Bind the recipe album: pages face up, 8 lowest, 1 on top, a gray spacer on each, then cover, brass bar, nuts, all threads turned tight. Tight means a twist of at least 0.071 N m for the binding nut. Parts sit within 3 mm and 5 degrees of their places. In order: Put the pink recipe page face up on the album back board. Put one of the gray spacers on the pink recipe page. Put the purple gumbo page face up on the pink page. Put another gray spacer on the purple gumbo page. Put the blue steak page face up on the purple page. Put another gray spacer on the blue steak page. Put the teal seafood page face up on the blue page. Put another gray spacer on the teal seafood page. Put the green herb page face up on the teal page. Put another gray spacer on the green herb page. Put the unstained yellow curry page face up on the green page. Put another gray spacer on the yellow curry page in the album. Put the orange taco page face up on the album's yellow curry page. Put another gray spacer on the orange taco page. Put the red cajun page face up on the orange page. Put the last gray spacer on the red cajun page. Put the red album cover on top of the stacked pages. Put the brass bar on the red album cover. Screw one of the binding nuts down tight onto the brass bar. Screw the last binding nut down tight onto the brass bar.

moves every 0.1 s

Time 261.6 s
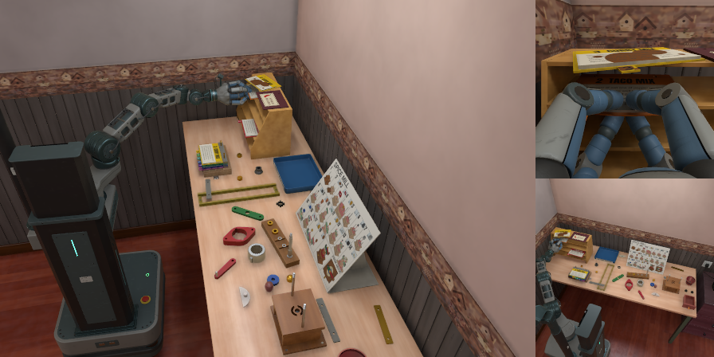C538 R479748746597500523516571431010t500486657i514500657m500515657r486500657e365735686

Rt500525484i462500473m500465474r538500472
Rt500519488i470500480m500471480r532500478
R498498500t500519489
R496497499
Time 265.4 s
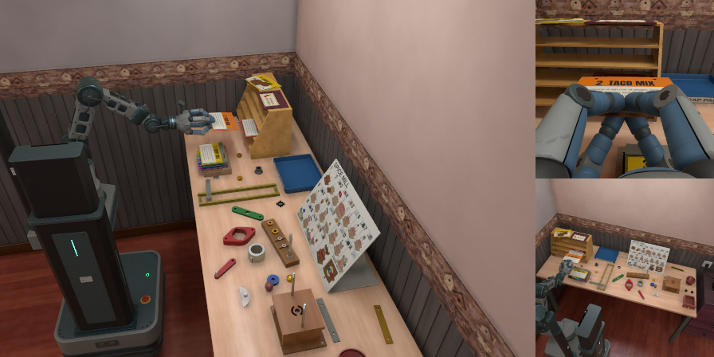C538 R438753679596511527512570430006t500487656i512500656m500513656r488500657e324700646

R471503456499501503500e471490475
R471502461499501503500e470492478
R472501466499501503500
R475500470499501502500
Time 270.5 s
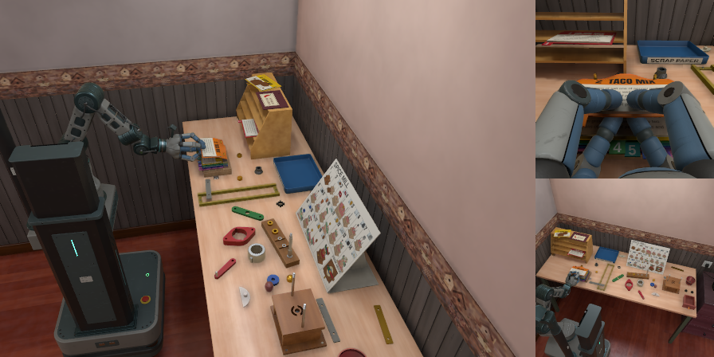C538 R430773658595520523503569428018t500481656i518500656m500518656r482500657e327702636

R498501500t500494502i508500501m500507502r493500501
R495501499t500498501i502500500m500502501r498500500
R492501498
R490502497t500501500i499500500r501500500
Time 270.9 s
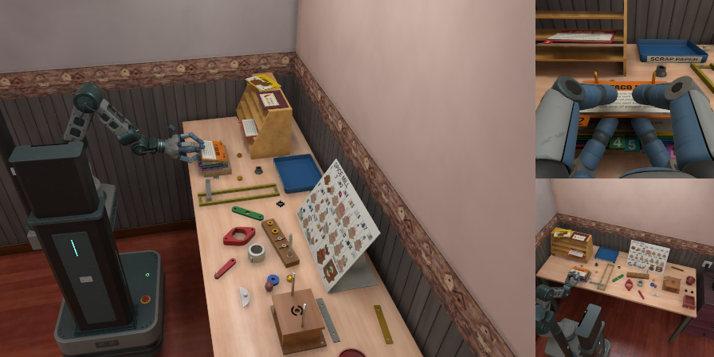C538 R428774658595520523503569428030t500475657i525500657m500525657r475500657e326701636

R489503497
R489504497
R490505498
R491506498
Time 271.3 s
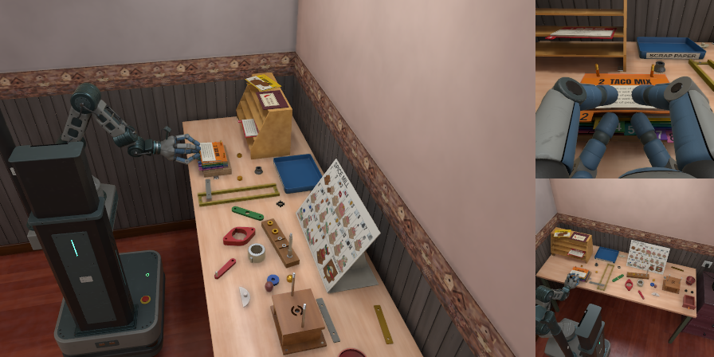C538 R423775657595520523503569428029t500476657i524500657m500524657r476500657e324701635

R493505498
R495503499
R496497499
R496490499
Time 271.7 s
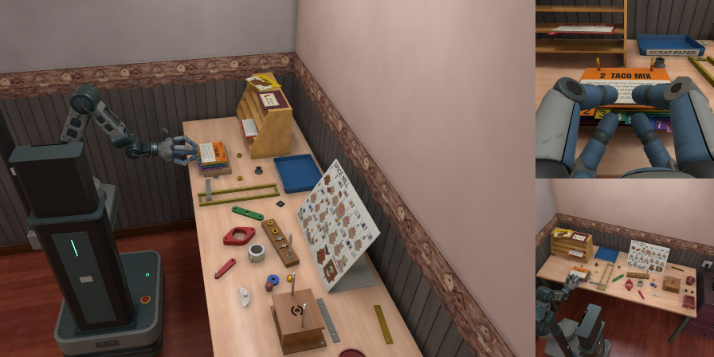C538 R421776656595520523503569428029t500476657i524500657m500524657r476500657e323701634

R495483498
R494480499
R495482499
R497487499
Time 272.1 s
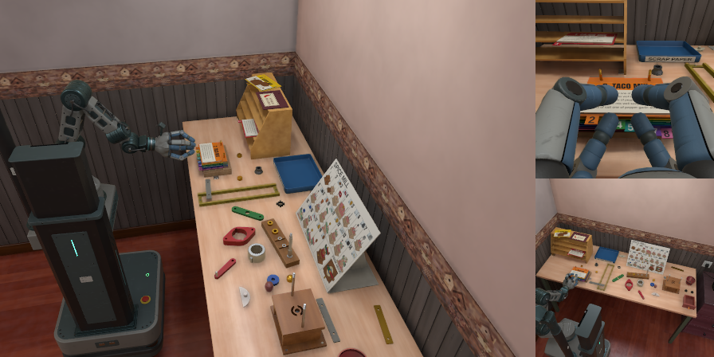C538 R418769656595520523503569428029t500476657i524500657m500524657r476500657e315697634

R499493499
hold
hold
hold
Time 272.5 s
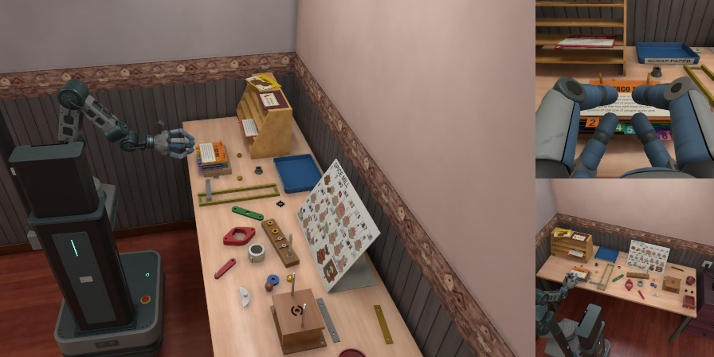C538 R418767656595520523503569428029t500476657i524500657m500524657r476500657e313697634

R499494500t500492500i507500500m500507500r493500500
R498488500
R496482499t500494500
R496480499r497500500
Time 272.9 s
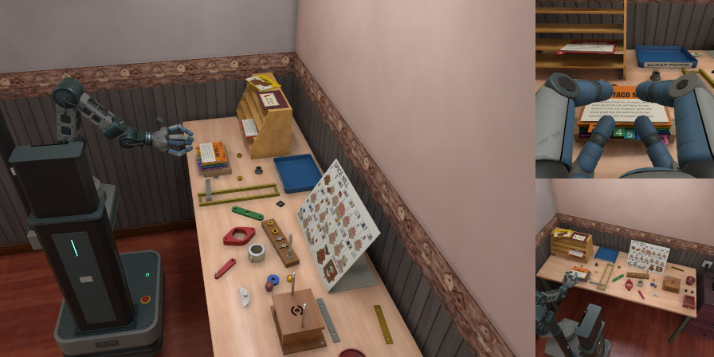C538 R417762655595520523503569428043t500469657i531500657m500530657r470500657e309695634

R496478499
R496478499
R496481499
R497486499
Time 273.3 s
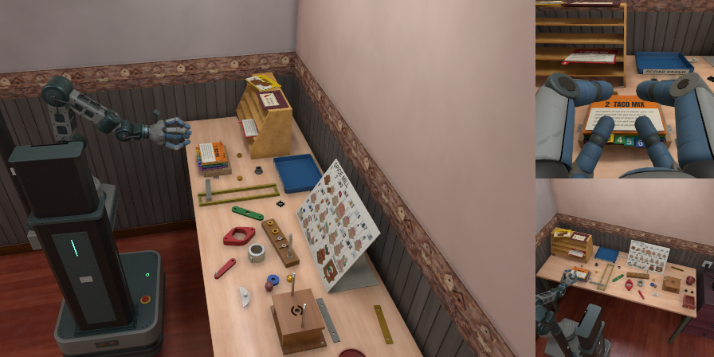C538 R415753655595520523503569428043t500469657i531500657m500531657r469500657e299694634

R499493500
hold
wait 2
R501500499
R503501499497500500500
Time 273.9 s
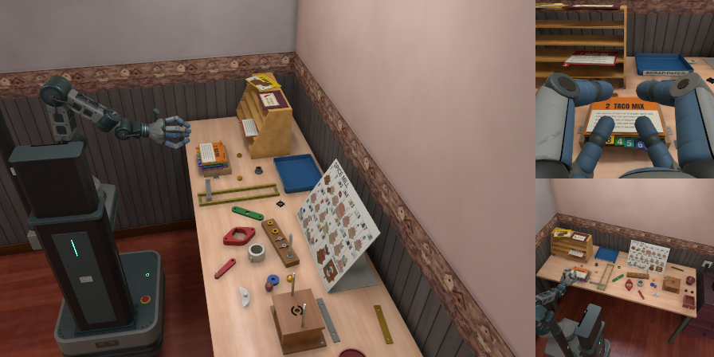C538 R415752655595520523503569428043t500469657i531500657m500531657r469500657e298693634

R508503499492500501500
R513506498487500503500
R519509496482500504500
R523511493477499505500
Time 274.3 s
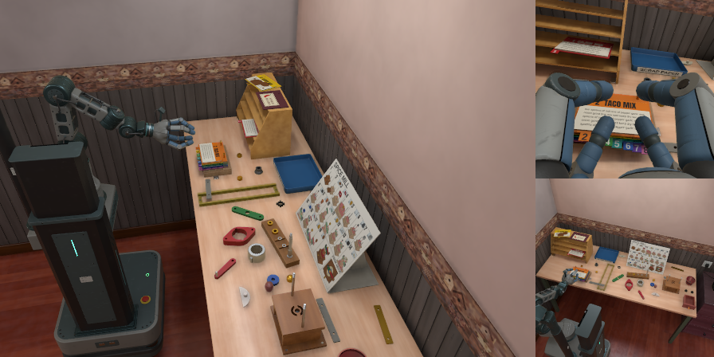C538 R420755654594527519501555417043t500469657i531500657m500531657r469500657e301694635

R527512489473499506500
R530512484470499508500
R533511480467498510500e531500511
R534510474465498513500e535499511
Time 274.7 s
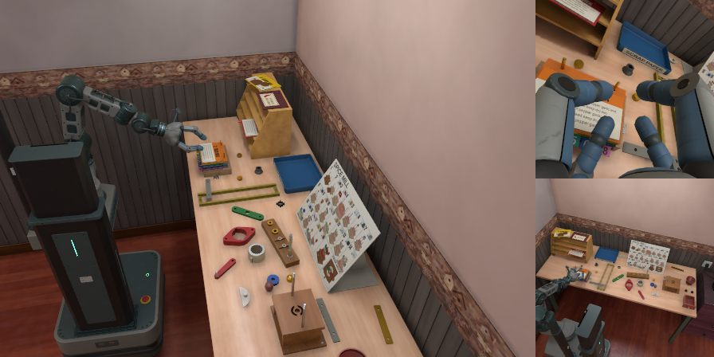C538 R433760647590543505499515401043t500469657i531500657m500531657r469500657e313694638

R534509468464497516500e538501509
R529507465465496518500e540501505
R526505462467496521500e542502503
R522502460470496523500e544502500
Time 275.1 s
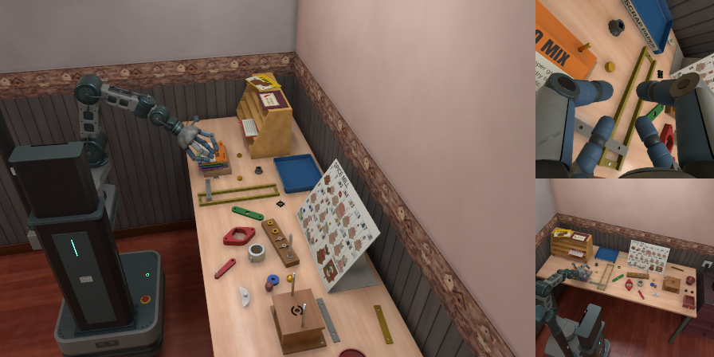C538 R445764631576563482507465407043t500469657i531500657m500531657r469500657e330695640

R516500461474495525500e544502497
R510499463478494527500e544502494
R505498466483493528500e543503492
R501497471488492528500e541503489
